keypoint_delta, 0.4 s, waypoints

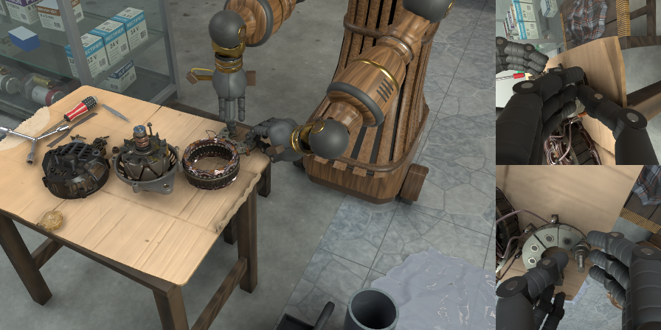R -52 698 914, 0 100 0, 1 0 100, 22, tips 0 -20 145, 23 18 146, 0 19 146, -23 19 147. L 14 716 857, -55 54 64, 34 84 -42, 0, tips 0 7 144, 23 -4 146, 0 -7 147, -23 -8 148. Camera 1242, -1 68 74, 100 2 0

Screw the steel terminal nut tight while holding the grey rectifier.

R502500500534500510466500491t500499500i500501501m500499500r500500500 L500501500501500500501500500t500498500i500500500m500504499r500504498
